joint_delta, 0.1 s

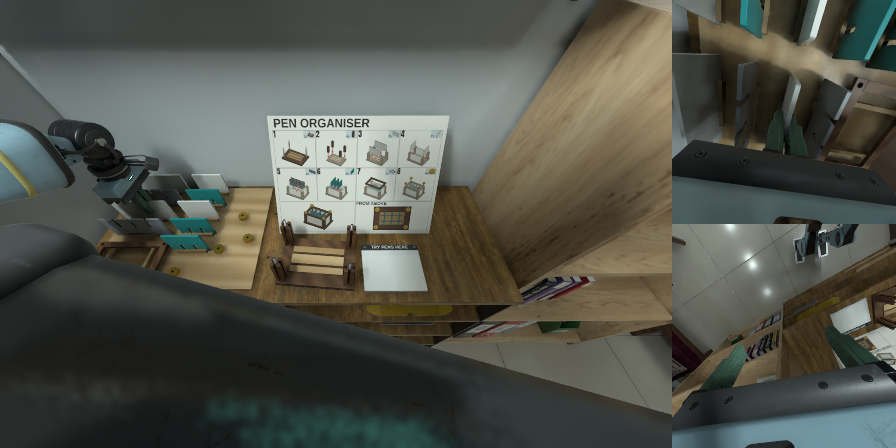R joints 18 120 29 130 -50 90 -132, 290 -320 359, 0 0 -100, 0 100 0, 110. L joints 89 81 -86 79 -90 76 -77, 409 618 63, -1 0 -100, -96 -26 1, 4. Torso joints 471. Base. Head 15 53. Camera 141 19 542, 58 15 -80, 26 -97 0

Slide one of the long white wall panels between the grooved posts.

R501499500500500500500500 L517509516512497533503496 B500500500
